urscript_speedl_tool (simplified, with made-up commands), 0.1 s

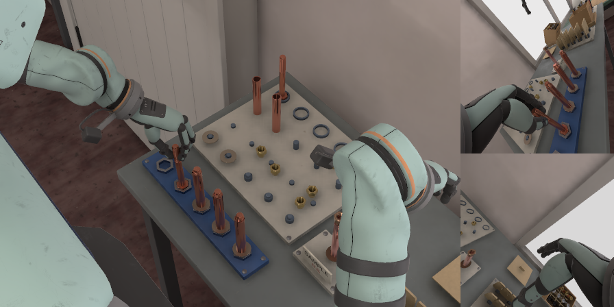R 189 729 488, 0 100 0, 80 0 60, 81, tips 13 -10 103, 18 89 104, 3 90 105. L -129 907 737, 12 99 -7, -99 12 -2, 3, tips 13 -31 104, 20 -48 105, 5 -46 105. Base. Camera 998, -3 78 63, 100 4 0

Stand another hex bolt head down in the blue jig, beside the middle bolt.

right: speedl(in_tool([0.000, 0.000, 0.000, 0.00, 0.00, 0.00]), a=5)
right: rq_move(0)
right: set_thumb([0.000, 0.000, 0.000])
right: set_index([0.000, 0.000, 0.000])
right: set_middle([0.000, 0.000, 0.000])
left: speedl(in_tool([-0.004, 0.003, 0.012, 0.00, 0.00, 0.00]), a=5)
left: rq_move(255)
left: set_thumb([0.000, 0.000, 0.000])
left: set_index([0.000, 0.000, 0.000])
left: set_middle([0.000, 0.000, 0.000])
set_base([0.000, 0.000, 0.00])
